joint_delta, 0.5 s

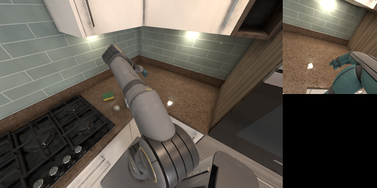R joints 17 -23 -7 106 136 -79 -77, 293 -244 329, 35 -22 -91, -47 -88 3, 81, tips 12 -10 103, 18 87 105, 3 89 106. Torso joints 551. Base. Head -52 43. Camera -10 93 619, 45 -58 -68, -79 -62 0

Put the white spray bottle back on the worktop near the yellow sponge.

R510446497522500481468500t500500500i500501500m500500500 E501500
